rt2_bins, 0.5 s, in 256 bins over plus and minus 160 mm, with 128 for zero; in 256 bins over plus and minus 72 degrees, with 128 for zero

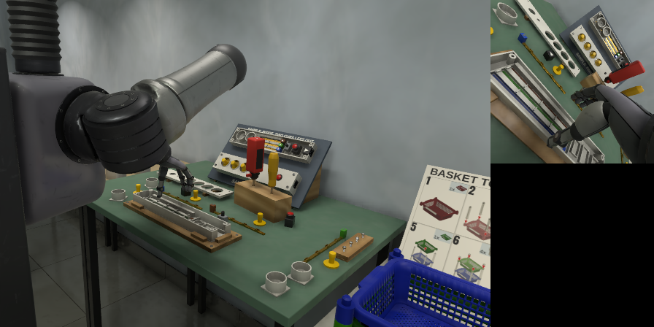R 460 57 88, -1 -2 -100, 97 -26 -1, 77, tips 12 -5 104, 17 83 105, 3 84 105, -11 84 102. Base. Camera -318 -536 433, 87 42 -26, 44 -90 5

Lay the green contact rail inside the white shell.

0 128 128 132 128 128 128 15 128 128 128 128 129 128 128 124 128 128 125 128 128 128 128
